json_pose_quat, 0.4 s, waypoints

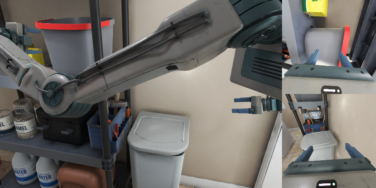R 376 -300 797, 82 50 -27, 53 -85 4, 110. L 745 534 1141, 68 -69 -24, 17 -17 97, 66. Camera -180 614 1297, 78 -47 -42, -52 -85 0
{"right": {"position": [0.376, -0.300, 0.797], "rotation": [0.151, -0.763, -0.232, -0.585], "gripper": 0.110}, "left": {"position": [0.745, 0.534, 1.141], "rotation": [0.569, 0.730, 0.298, 0.232], "gripper": 0.066}}

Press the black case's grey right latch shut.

{"right": {"position": [0.376, -0.300, 0.683], "rotation": [0.151, -0.762, -0.232, -0.585]}, "left": {"position": [0.744, 0.534, 1.027], "rotation": [0.570, 0.730, 0.298, 0.232]}}
